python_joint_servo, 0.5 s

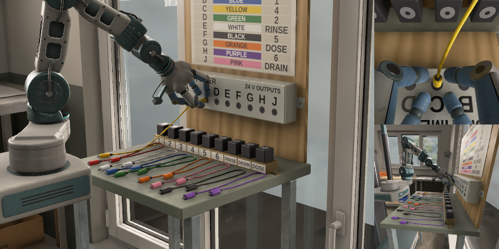R joints -50 74 4 130 -18 0 -61, 635 35 163, 77 1 -64, 45 71 54, 35, tips 0 -28 158, 27 0 157, 0 26 157, -26 0 157. Torso joints 577. Base. Camera -643 -1367 523, 64 73 -23, 75 -66 -2
arm.servo_j([-0.869, 1.287, 0.062, 2.261, -0.321, -0.006, -1.073])
arm.gripper.move(0.035)
arm.move_thumb(0.000, -0.028, 0.158)
arm.move_index(0.027, 0.000, 0.157)
arm.move_middle(0.000, 0.026, 0.157)
arm.move_ring(-0.026, 0.000, 0.157)
torso.move(0.577)
base.move(0.000, 0.000, 0.000)

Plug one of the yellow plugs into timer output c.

arm.servo_j([-0.864, 1.312, 0.053, 2.305, -0.350, -0.036, -1.107])
arm.gripper.move(0.034)
arm.move_thumb(0.000, -0.027, 0.158)
arm.move_index(0.027, 0.000, 0.158)
arm.move_middle(0.000, 0.027, 0.158)
arm.move_ring(-0.027, 0.000, 0.157)
